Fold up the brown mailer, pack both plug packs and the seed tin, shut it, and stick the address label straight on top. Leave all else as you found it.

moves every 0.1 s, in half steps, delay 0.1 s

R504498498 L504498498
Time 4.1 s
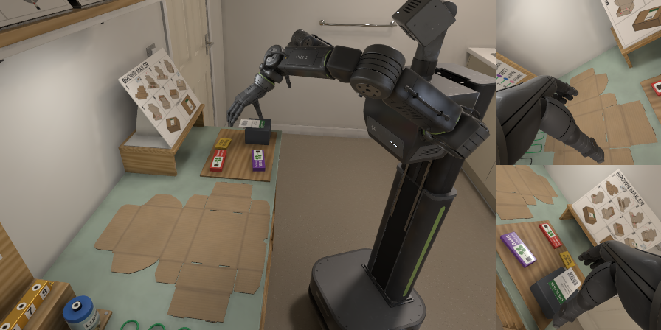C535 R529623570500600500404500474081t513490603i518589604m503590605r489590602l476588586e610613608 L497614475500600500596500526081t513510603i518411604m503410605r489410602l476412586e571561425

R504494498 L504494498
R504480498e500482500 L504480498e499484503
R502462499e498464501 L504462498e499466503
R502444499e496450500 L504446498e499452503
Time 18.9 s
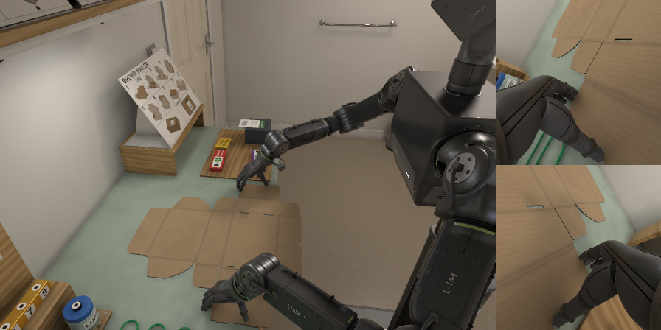C535 R505687483505599512403508479081t513489603i517590604m504589606r489590602l476588586e593633516 L489687361502599487588492454081t513511603i517410604m503411606r489410602l476412586e566634307

R516496496 L512496498501500497500
R505468488498498501500 L493472499504498495500
R503438476496494505500 L478448501509496495500i501502501
R519424455490492510500 L470442500519494492500i501500500
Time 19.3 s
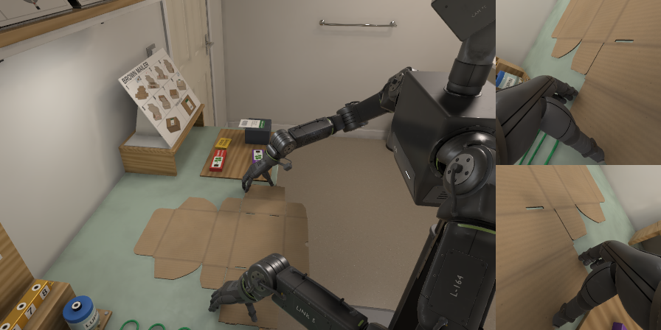C535 R508685482505599512403508478081t513489603i518588605m504589606r489590602l476588586e594632518 L490685360504599488589491454081t513511603i517412604m503410606r489410602l476412586e566633306

R539430438487488514500i500501500 L472450499528490489500i500499500
R553440426485488515500 L476460497534488486500
R557442421485486518500 L475462496536488487500
R557444421483486519500e529492511 L473464497538488486500
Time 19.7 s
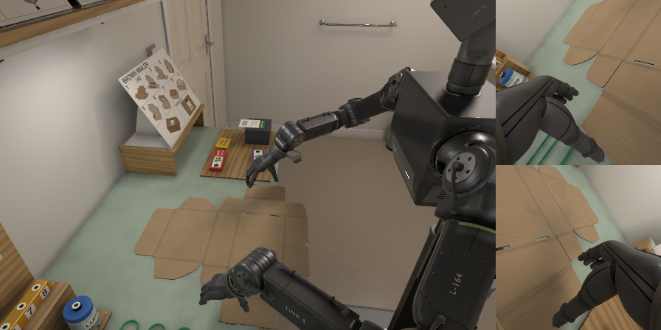C535 R514672471496600504404498471081t513489603i518588605m504589606r489590602l476588586e599630520 L486677361511599505591492458081t513511603i518411604m503410606r489410602l476412586e563630305

R555448425484486516500 L474464498538488486500
R537464448488492511500 L474464498538488486500
R521482472 L474466498535488485500
L477468499535488485500
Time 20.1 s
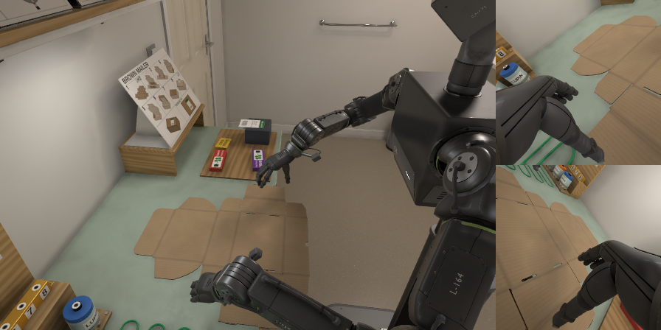C535 R521665460487599496407487466081t513489603i518588605m504589606r489590602l476588586e602630522 L482671361517595526593494463081t513511603i518411604m503410606r489410602l476412586e562630306

L475466500535488485500
L475466500538486486500
L477466499538486486500e486500512
L477466499536488487500
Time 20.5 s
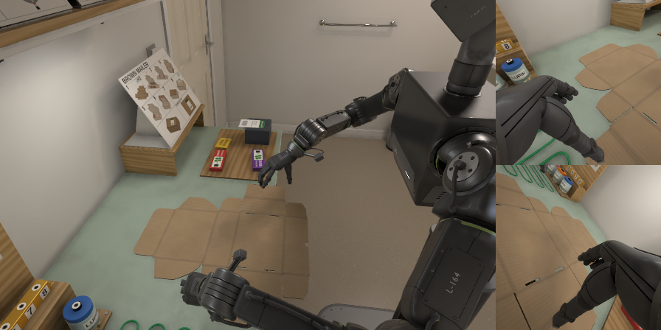C535 R522664458487599495407486466081t513489603i518588605m504589606r489590602l476588586e603630521 L476664362523583550595493469081t513511603i518411604m503410606r489410602l476412586e559630308

L479468500534488486500
L484478500525492491500
hold
L500496500
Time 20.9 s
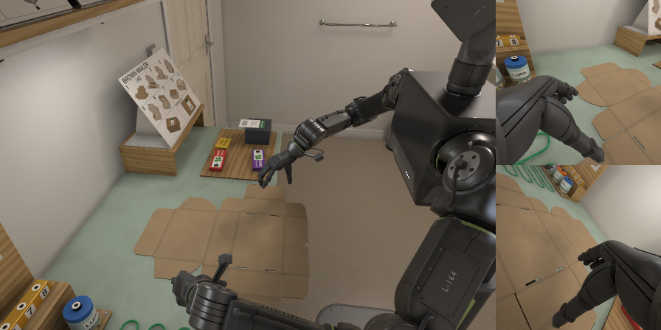C535 R522664458487599495407486466081t513489603i518588605m504589606r489590602l476588586e603630521 L473659362525572565596491473081t513511603i518411604m503410606r489410602l476412586e557630310

hold
hold
hold
hold
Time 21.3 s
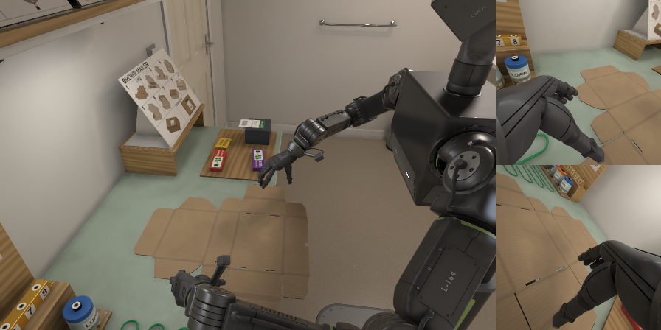C535 R522664458487599495407486466081t513489603i518588605m504589606r489590602l476588586e603630522 L473659362525570567596491473081t513511603i518411604m503410606r489410602l476412586e557630310

L503500501
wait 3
R502498499500498500500e503516489
Re517542468
Re528568443 L503498501
Re534582424
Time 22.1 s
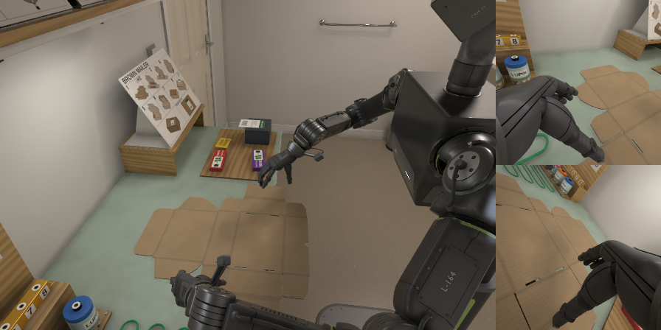C535 R522664458487599495407486465081t513489603i518588605m504589606r489590602l476588586e604632520 L473659362525570567596491473081t513511603i518411604m503410606r489410602l476412586e557631310

Re534584408
Re529582395
R501500502e525578384
Re518572374
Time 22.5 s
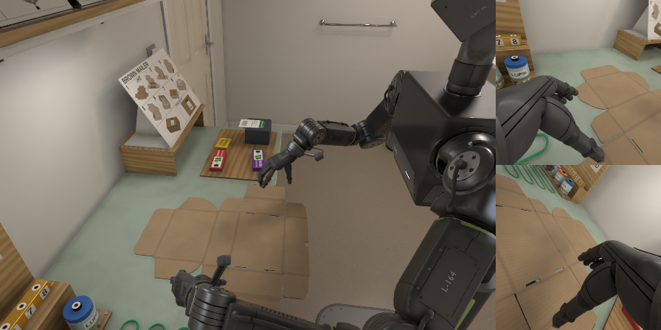C535 R522664458487599494408486465081t513489603i518588605m504589606r489590602l476588586e611650500 L473659362525570567596491473081t513511603i518411604m503410606r489410602l476412586e557631310

Re510556381
hold
hold
R503500501
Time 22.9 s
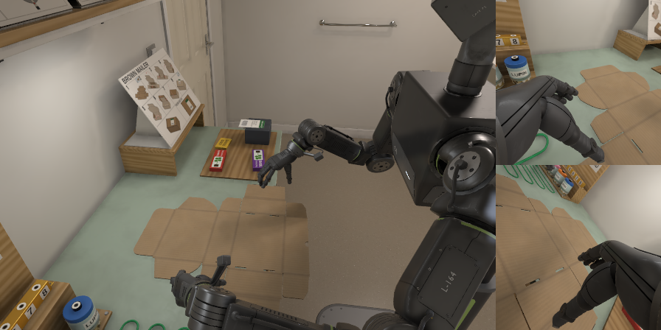C535 R521664458487599494407486465081t513489603i518588605m504589606r489590602l476588586e613657486 L473659362525570567596491473081t513511603i518411604m503410606r489410602l476412586e557630310

hold
hold
hold
Le500510512
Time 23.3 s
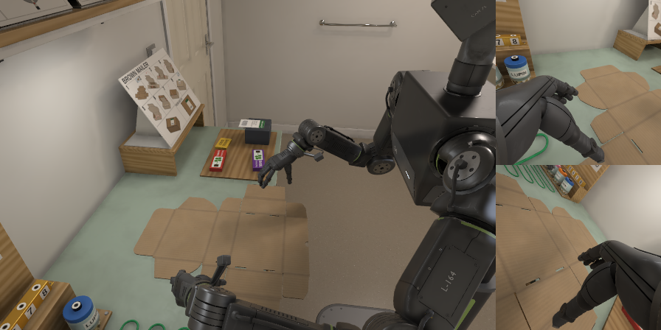C535 R522664458487599495407486465081t513489603i518588605m504589606r489590602l476588586e613657485 L473659362525570567596491473081t513511603i518411604m503410606r489410602l476412586e557630310

L501498502e500528530
Le500540546
Le499546557
Le499544564
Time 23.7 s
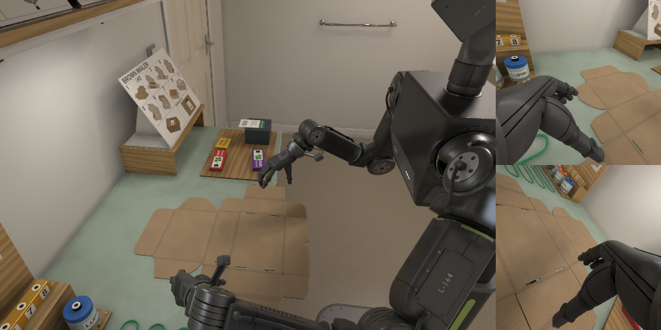C535 R522664458487599495407486465081t513489603i518588605m504589606r489590602l476588586e613657485 L473659362525570567596492473081t513511603i518411604m503410606r489410602l476412586e557634314

Le498536558
hold
hold
hold
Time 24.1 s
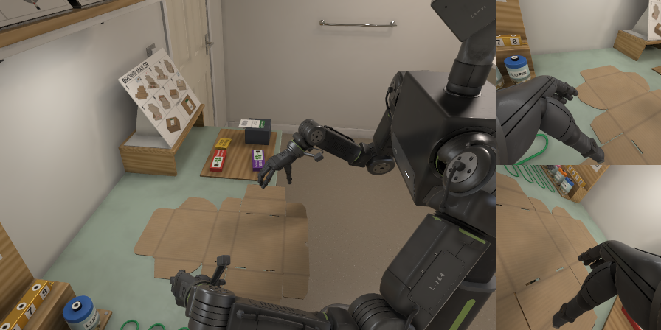C535 R522664458487599495407486465081t513489603i518588605m504589606r489590602l476588586e613657485 L473659362525570567596491473081t513511603i518411604m503410606r489410602l476412586e557641324

hold
Rt501500500i500502499
Rt517510502i500508497m500504499r500501500
Rt542535496i501517492m500511497r499507497l499502499
Rt549560481i503528482m500526491r498513494l496506495
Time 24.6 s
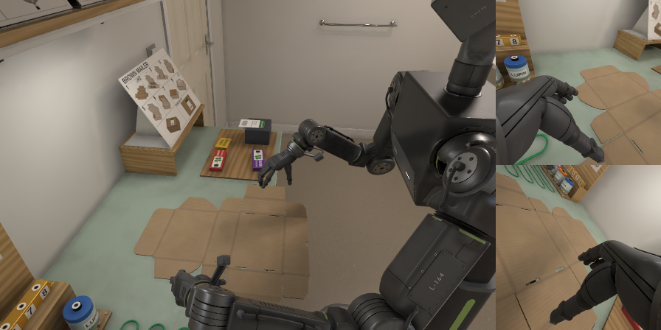C535 R522664458487599495407486465081t531500605i518594602m504594605r489592602l476588586e613657485 L473659362525570567596491473081t513511603i518411604m503410606r489410602l476412586e557641324

Rt529575465i504526480m500532484r497525485l493511491
Rt498566462i503515486m500522487r497521487l492512489
Rt483542475m500511491r498516487
Rt484519490i501503497m500506494r499508492
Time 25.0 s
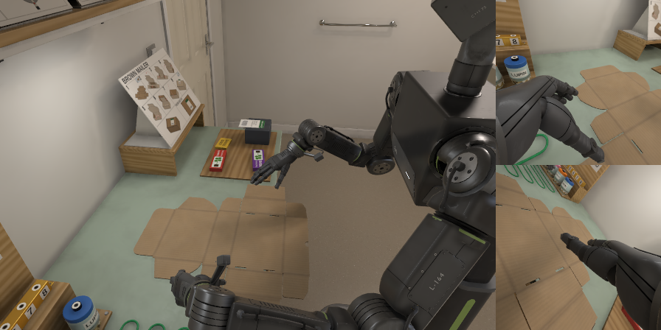C535 R522664458487599495407486465028t557580566i522617586m503624590r486617587l469599577e613657485 L473659362525570567596491473081t513511603i518411604m503410606r489410602l476412586e557641324

Rm500504496
R503506494499500503500t494503499m500503497l499502497 L501500502502498499500t500497501i500506501m500504500r500503500l500502501
R509534470497500511500i500502497l499500499e533498498 L495508507511492492500t500492501i500511501m500509500r500509500l500506503e496500505
R514564442493498520500i500502497e563500482 L487516514520484487500t500489501i500514501m500511500r500512500l500508504e494500506
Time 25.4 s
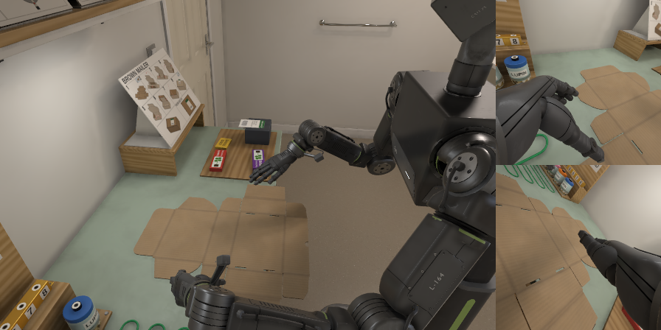C535 R521665458486599495408485465025t548587563i523619583m503628586r486621582l467601575e613657485 L472659362525570567596491474081t513509604i518415605m503412606r490412602l476413586e557641324

R518584424489496526500l499503496 L481522519527480483500t500488500i500510500m500511500r500512500e494498506
R518590417489496529500 L479524520530478484500t500494500i500504500m500505500r500505500l500506503e493500508
R518594417489496529500 L479524520532478483500t500495500i500502500m500505500r500505500l501506502e493504517
R518596420489496529500 L479524520531478481500t500496500i500502500m500501500
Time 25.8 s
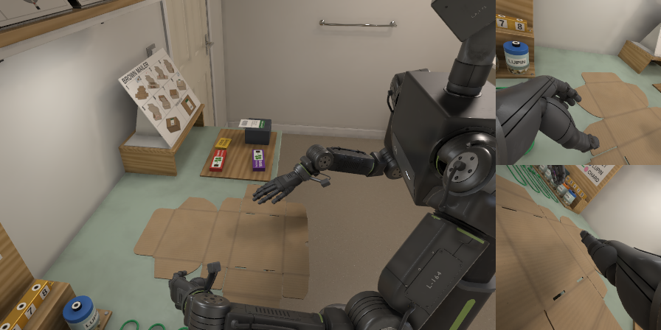C535 R524681443470595488412467465024t546588562i522619583m503629586r486622582l467601574e628658477 L468663366522553582597484484059t513497605i518426605m503424606r490424602l477423591e556641326

R514598438490496524500 L480522522531478481500t500487500i500506500m500503500
R511598458494498515500 L479522525531478481500t500497500i500501500m500501500
R506584478 L479522525529478482500t500502500i500499500m500502500
R504564491498500505500 L478522523529478482500i500497500
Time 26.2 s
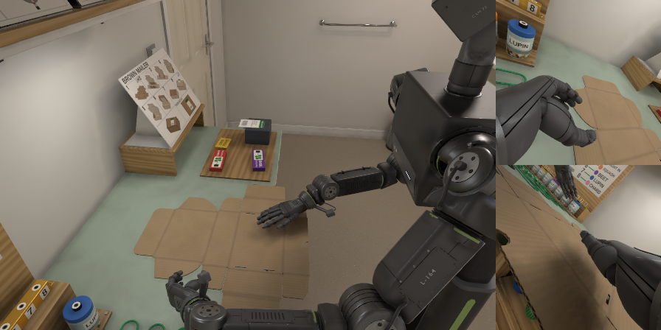C535 R525698434460590483417457465024t546588562i522619583m503629586r486622582l467602574e631658473 L464667371515533593596475493051t513491605i518429606m503426606r490427602l477426592e554643332

R499540498501500515500 L480524522529478482500
R496524502502500524500 L478522523531476481500
R495514503503500530500i500501499l500499500 L478522523531478481500
R492510502504500532500i500501498 L480520522527480483500
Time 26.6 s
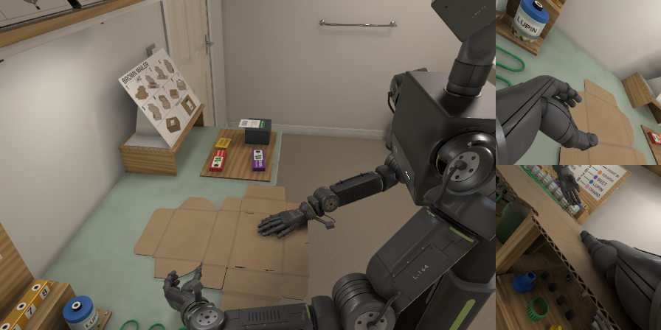C535 R524703433450585484423448465024t546588562i522620582m503629586r486622582l467601574e630658474 L459670375505514599593464500054t513494605i518427605m503427606r490427602l477426592e553643338

R490510503505500534500 L488514516519486489500
R490510503505500534500t500500501i500500499l500503496 L495506507509492495500
R489510501505500534500i500501498
R489508501504500532500i501501497l500503495
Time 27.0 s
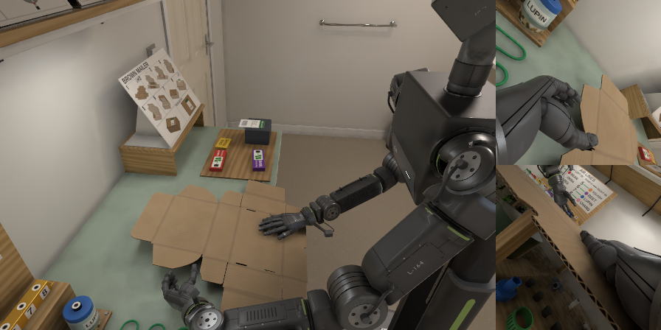C535 R521704434433573486435434463024t547587562i522619583m503629586r486622582l467601574e628658475 L457672376500505600591460502054t513494605i518427605m503427606r490427602l477426592e552643341

R492506502503500521500
Ri501502497l499502498
Ri501501496l500499500
Rt500499500l500499500
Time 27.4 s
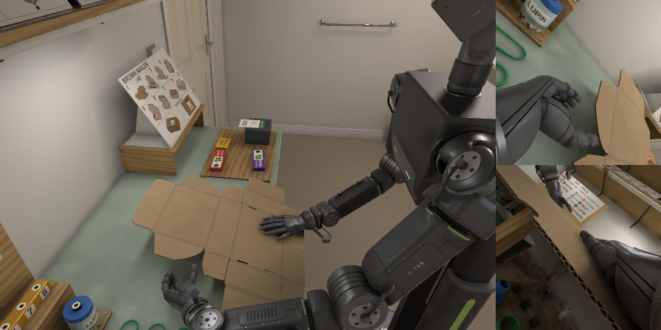C535 R520705434427567487441428462025t547587563i522620582m503629586r486622582l467603573e626658475 L457672377500505600591460503054t513494605i518427605m503427606r490427602l477426592e552644341

Ri500501498l500501499
Rt501500500i500500501
Rt502499500i499498503
Rt502499500i500499502l500500499
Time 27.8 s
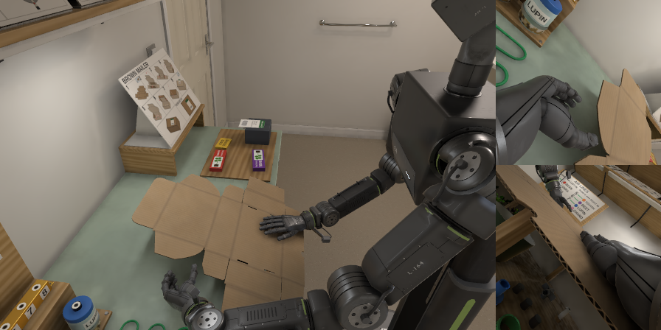C535 R520705434427567487441428462025t547587562i523620581m503629585r486622582l467603572e626658475 L457672377500506600592460503054t513494605i518427605m503427606r490427602l477426592e552644341

R501498502501500502500t500500501 L502496499
hold
Rl500499501
R502500499
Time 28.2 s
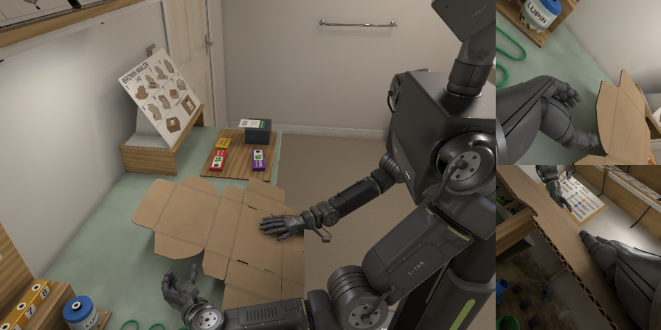C535 R520705434427567487442428462025t547587563i523620582m503629585r486622582l467602574e626658475 L457672376500506600592460503054t513494605i518427605m503427606r490427602l477426592e552644341

Rl499502498 L501498502
Lm500501500
Rl499503496 L504498523t500495500i500504500m500505500r500505500l500505500
Rl500500499 L510498556
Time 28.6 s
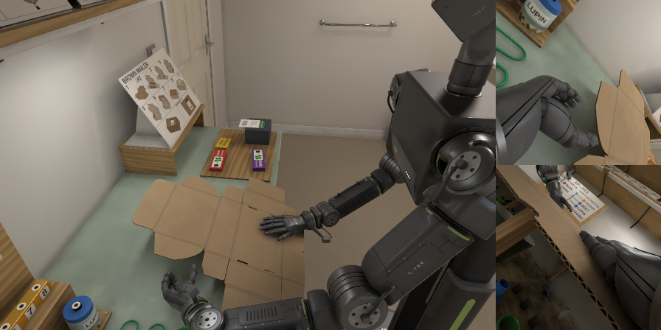C535 R520705434427567487442428462025t547587563i523620582m503629585r486622582l466603572e626658475 L457672377500506600592460503054t513494605i518428606m503428606r490427602l477426592e552643341

L515498585i500504500m500505500r500505500l499505500
R501500502t500500499l500499500 L517498598t499500500i500500499m500501500r500503500
R504498503500500491500l500502497 L515494578501500502500t500491499i500505499m500503499
R510494501500500475500 L518488545t500498500i500503500e519514506
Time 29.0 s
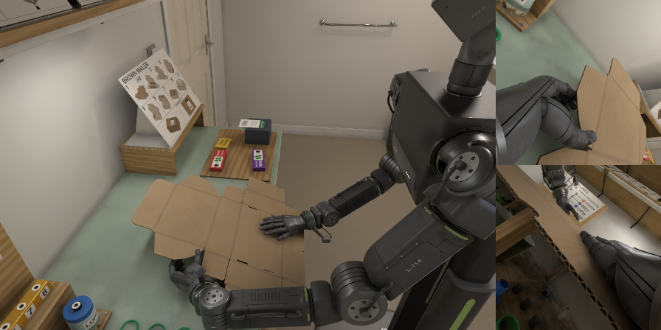C535 R520705434427568487441429462025t546588562i523620582m503629585r486622582l467601575e627658475 L459672392500506600592460503044t512488605i518432605m503433605r490433602l476432592e555647347

R516492500499502462500t499500500l499503496 L519484515500500504500t501492499i500505500m500504499r500501500e522512486
R520490498498502455500t501500500i500500499 L522482499501500506500t500502500i500500501m500500501e524510478
R520490498500502454500i500500499l499502497 L523480496501500506500e523510480
R516494500500500454500i500499501r500499502l499501497 L524480498501500506500m500499500
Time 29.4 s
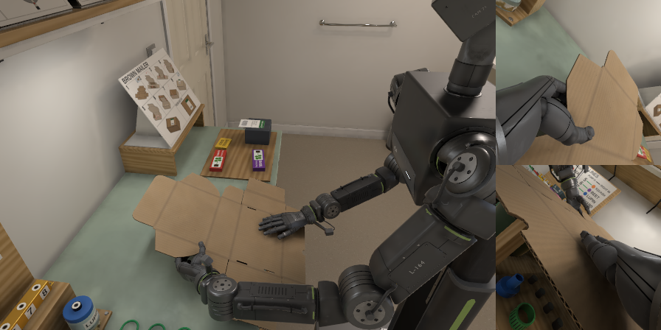C535 R524703434445583487425445463026t547587562i523621580m503631583r485623579l467603572e631658473 L463669394499506600593463503039t513485604i517433606m503434606r490434602l476432592e559649344

R514498501502500453500r500498502l500499500 L521482500501500506500
R512500500503500451500i500499501m501498503r500497504l499501498e484506488 L521482500501500506500
R509502500502500458500i499498502r500497504l499500498e477506496 L528474496500502513500i501504499
Rm501495506r500496505l499500498e480506502 L541462491500502525500i501505499
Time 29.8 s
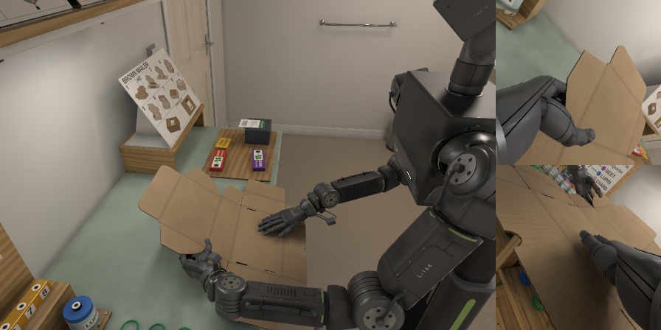C535 R527701434466593488414464463029t547587562i523623578m503634578r485627575l466605570e631658471 L467665393499505600594467503042t513487604i517430606m503435605r490434602l476432592e564651342

R500512500502500483500i500496505m501494508l500498500 L555456488500502537500i501507499
R500514500i500496506m501493509r499494507l499500498 L567460489498502542500
Rm500492510r499494508l499500498 L576470488497502545500i500507499
Rm500491511r499492509l499498500 L581480490497502545500i500506500
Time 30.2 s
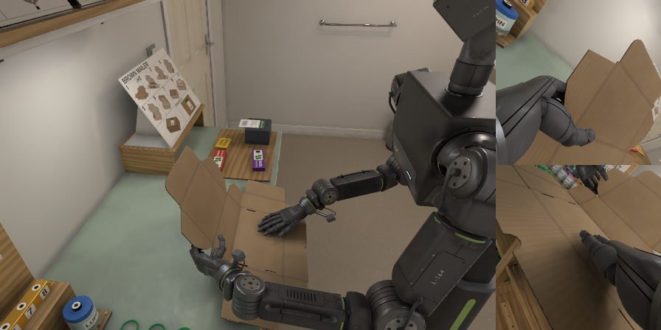C535 R527701434469594488413466463029t547587562i523623578m504634579r485626576l466604568e630658472 L478659392498507600599490503041t513487604i518433605m503435605r490434602l476432592e576656340

Ri499495506m500491512r499492510l500499501 L581490490499502544500i500506500e580518497
Ri499495506m500490512r499491510l501499503 L578498489498502542500e577514495
Ri499495506m500489512 L577506490498500542500i500505500e572510495
Ri499495505m500490511r499491510l500500501 L575514491499500544500e568506495
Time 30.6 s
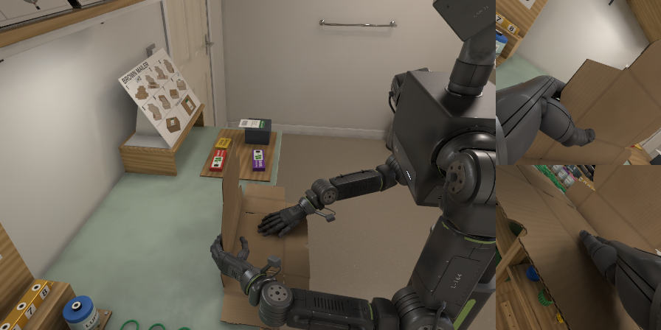C535 R527701434470594488413467463027t547587562i523622580m504631583r485623580l466604570e630658472 L492658390496509600599516502039t513487604i518436605m503435605r490434602l476432592e590659340

Rm500489511r500491509l500500501 L573522492499498544500e563504498
Rm500489512r500491509 L570530491498498542500i499503499e557502501
Rm500488512 L567538493498498542500i499502499e549502503
L564544492498498542500e539500504
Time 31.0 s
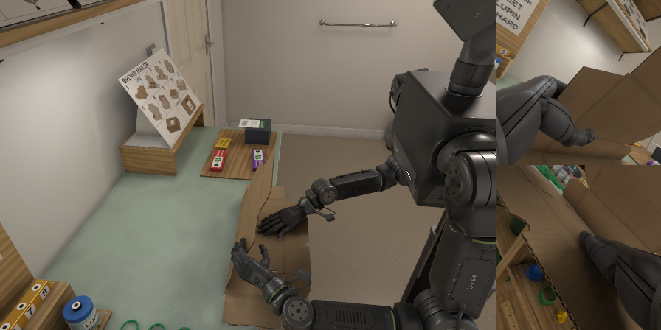C535 R527701434469594488413467463026t547587562i522621581m503630584r485622582l466604571e630658472 L503661388493509599592539503039t513487604i518437605m503435605r490434602l476432592e598660339

Ri499496504l500501499 L555546493499498539500i500501500e529500503
Rm501488511 L545542494498496533500i500500501e517500507
Ri499496505m501489511 L530532497499498523500i500499500
Ri499495505m501488511 Li500498500l501501500
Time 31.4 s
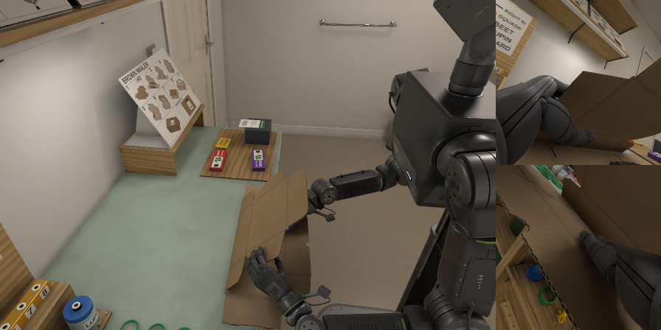C535 R527701434469594488413467463025t547587562i522621581m504629585r485621582l466604570e629658472 L513669387488508599580560505039t513487604i517437605m503434605r490433602l476431592e605660341

hold
Ri500496505 L501502502498500501500
Ri499495505r500493508 Li500499500r500502500
Ri499496505
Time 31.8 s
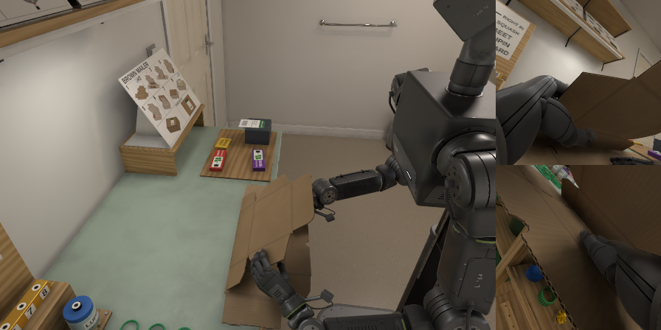C535 R527701434469594488413467463025t547587562i523621581m504629585r485621582l466605570e630658472 L513670387488508599579562504040t513487604i517435605m503434605r490433602l477432592e604660341

hold
Rm501488512r501491509 Lr500502499
Ri500496504r501490510 Ll501502500
Rr501490509 L500502500r500502499
hold
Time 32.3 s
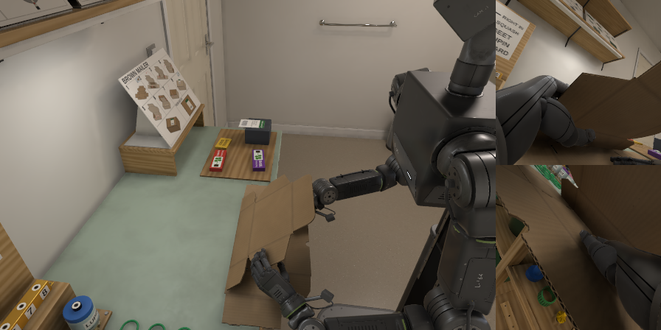C535 R527701434469594488413467463025t547587562i523620582m504629585r485621583l466605570e630658472 L513670387488508599579562504040t513487604i517435605m503434605r490434602l477432592e605660341

Rm500488511 L502502499501500502500r500502500
Rr500494506
Ri499497504 L503502501
Rr500494505
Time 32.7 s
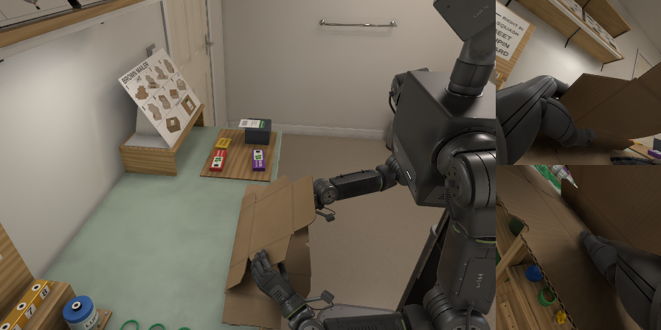C535 R527701434469594488413467463025t547587562i523621581m504629585r485621583l466605570e630658472 L514671387488508599578562504040t513487604i517435605m503434605r490434602l477432592e604660341

Ri499496504 L501502502498500501500l500501501
Ri499495505r500494506 L501502502
Rr500493507
Ri499496503m500487512 L503502501l500501500
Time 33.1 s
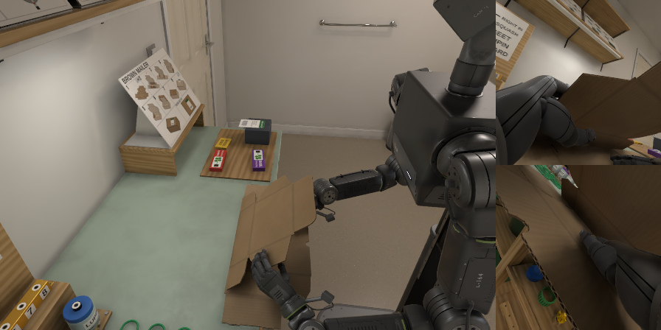C535 R527701434469594488413467463025t547587562i522620581m504629585r485621582l466605570e630658472 L514671387488509599578563504040t513487604i517435605m503434605r490434602l477432592e604660341

Rr500494506 L503502501501500502500r500502500l499500500
hold
Ri499497503 L501502502l500501500
Ri499498503 L501502502l501501499
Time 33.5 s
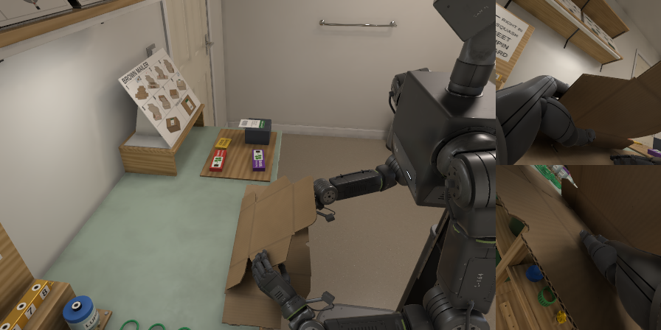C535 R527701434469594488413467463025t547587562i522620581m504629585r485621582l466605570e629658472 L514671387488508599577564504040t513487604i517435605m503434605r489433602l476432592e604660342

hold
L501502502
Ri499496505 L489490501500500491500r500503500
Ri500496504 L471468505501502477500
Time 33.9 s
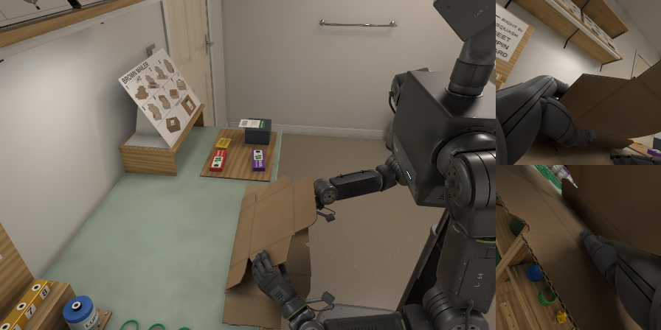C535 R527701434469594488413467463025t547587562i522621581m503629585r485621582l466605570e630658472 L514671387488508599577563504040t513487604i517435605m503434605r489433602l477432591e604660342

Rm501486513 L454454507501504465500
Ri500496504r501495506 L443448508503504460500
L436454508502504458500
Ri499496505 L432458510503502455500l500499500e439480435
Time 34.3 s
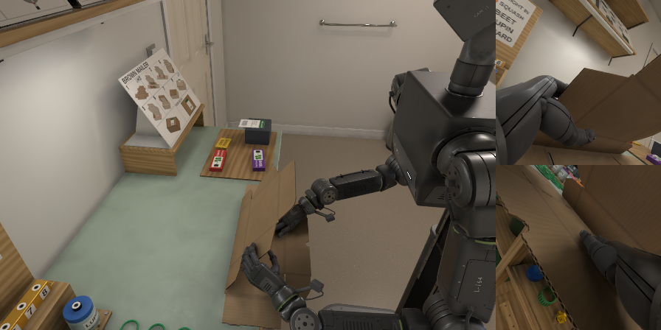C535 R527701434469594488413467463025t547587562i523620581m504629585r485622582l466605570e629658472 L506664388492509599589546503040t513487604i517435605m503434605r489435602l477433591e601659336

Rr500495505 L430466509503502455500r499500500
Rm500486513r500494506 L428474510503502455500r500499500
L424482512503502455500
Rr500495505 L422488511503500455500
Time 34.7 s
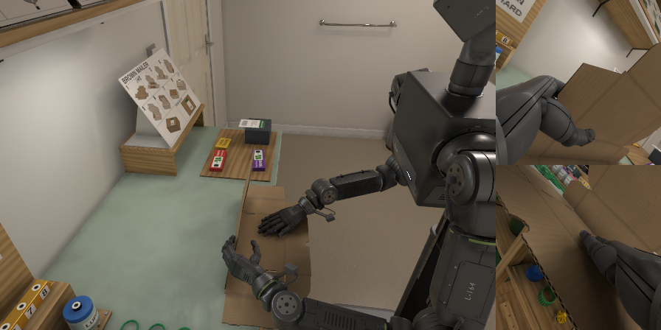C535 R527701434469594488413467463025t547587562i522621581m504629585r485621582l466605570e630658472 L492658390498508600598518501040t513487604i517434605m503434605r489435602l477432591e586653324

Ri500496504 L419496510503498455500r500499500
L417504511501498456500
L434508509501498465500
Rm500485513 L461506503
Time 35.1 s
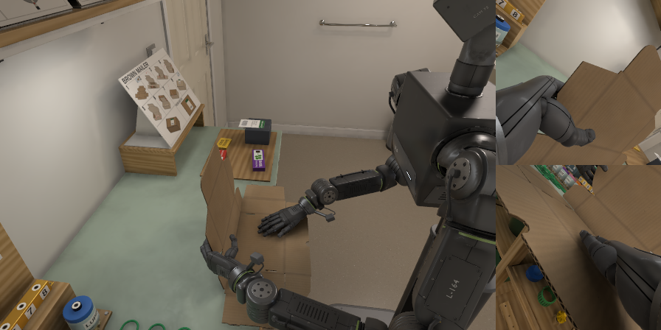C535 R527701434469594488413467463025t547587562i523620581m504629585r485621582l466605570e630658472 L480658391499506600600494501040t513487604i517434605m503434605r489434602l477432591e573648320

hold
hold
hold
hold
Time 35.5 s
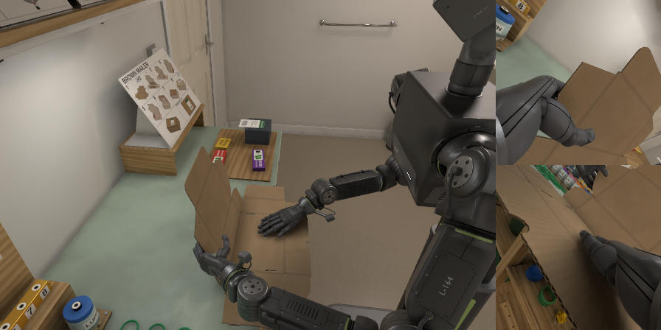C535 R527701434469594488413467463025t547587562i523620581m504629585r485621582l466605570e630658472 L477658391499506600599489502040t513487604i517434605m503434605r489434602l477432591e568646320

hold
Rm500485514
Rr501496504 L499500503
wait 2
L500500496r500501500l500502500
Ri499497504 L500498459t500495500i500505500m500505500r500505500l500507500e506490478
L502494419
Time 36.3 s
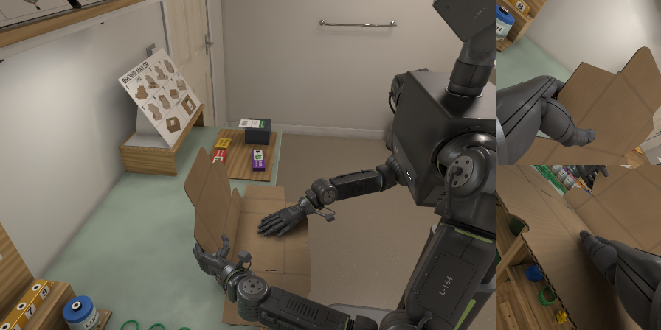C535 R527701434469594488413467463025t547587562i523620581m504629585r486621582l466605570e630658472 L477658391499506600599489502040t513487604i517435605m503435605r489435602l477433591e569645319

L513490402494504501500i500505500r500505500l500506500
R503510501i499497503r500496504 L526488410488508502500t500496500i500505500m500504500r500505500l500506500
R506482503i499496504 L542486439477514504500i500505500m500504500r500505500
R516454505i499497503r500496504 L552486467468520504500t500496500i500505500m500504500r500505500l500505500
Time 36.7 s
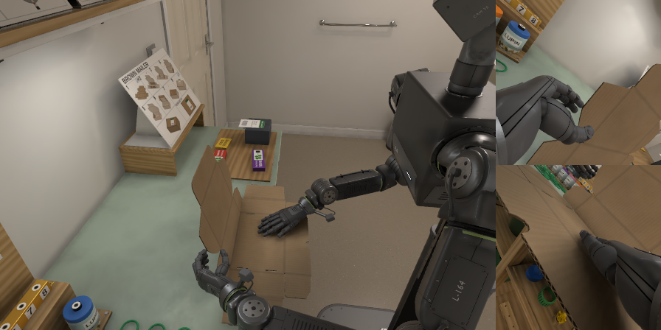C535 R527700434470594488413467463025t547587562i522620582m504629586r485621582l466605570e630658472 L479657375501511599599490500028t513481604i517441605m503441605r489441602l477442591e573640309

R541450505501502497500i500498502r500498503 L560486485463522504500t500496500i500505500m500504500r500505500l500504500
R567462502497502504500i501502498m501492506r500503498 L567484493462524505500t500496500i500505500m500504500r500505500l500504500
R588484498496502509500i501503497m500507494r500503496 L570484494461524508500t500496500i500505500m500504500r500505500l500504500
R597498497496502509500m500513489 L570484494461524508500t500496500i500505500m500504500r500505500l500504500
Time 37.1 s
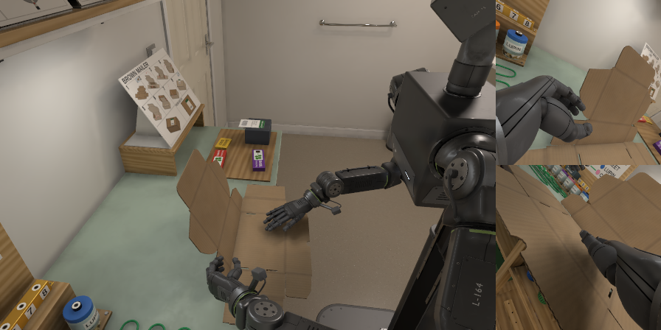C535 R534693434470595488413467464017t547587562i522619584m504614599r485620584l466605570e640655472 L490655372513533594599491489018t513477604i517447605m503446605r489447602l477447591e575628297

R598508496497504511500m500512489r500502498 L570484494462524505500t500496500i500505500m500504500r500505500l500504500
R598510496495504512500r500502497 L565486499462524505500t500496500i500505500m500504500r500505500l500504500
R601512497495504512500m500503497 L551492522466526512500t500496500i500505500m500505500r500506500l500504500
R601510497495502512500 L539498550469526519500t500495500i500506500m500505500r500505500l500504500
